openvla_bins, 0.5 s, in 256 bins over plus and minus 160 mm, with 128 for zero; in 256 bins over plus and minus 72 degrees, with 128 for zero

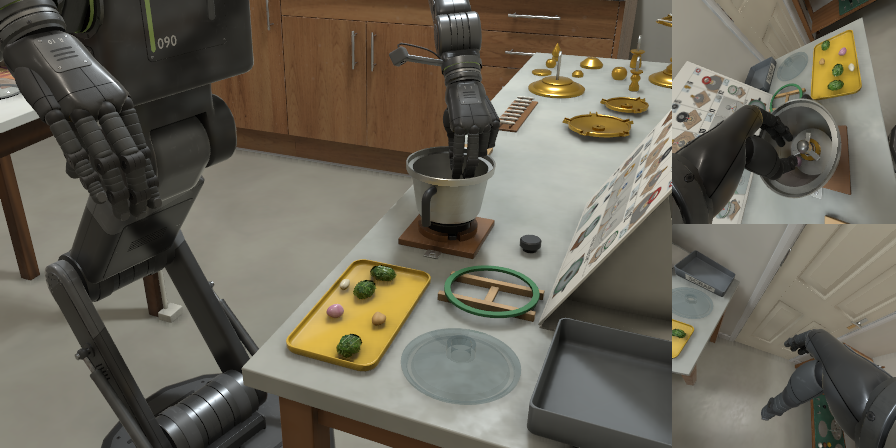R -211 -39 670, 3 89 46, 76 28 -59, 96, tips 15 -12 123, 21 106 124, 4 106 125, -13 107 122, -28 104 102. L 202 -91 1183, 3 89 45, -11 -45 89, 22, tips 16 -25 125, 24 -62 126, 6 -61 125, -10 -43 56, -22 -42 51. Base. Camera 584, -3 -89 -46

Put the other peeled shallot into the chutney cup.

128 128 128 128 128 128 255 128 128 128 128 128 128 128 128 128 128 128 128 128 128 128 87 117 71 128 117 122 82 127 126 128 128 126 127 128 126 129 128 130 133 127 128 133 128 128 128
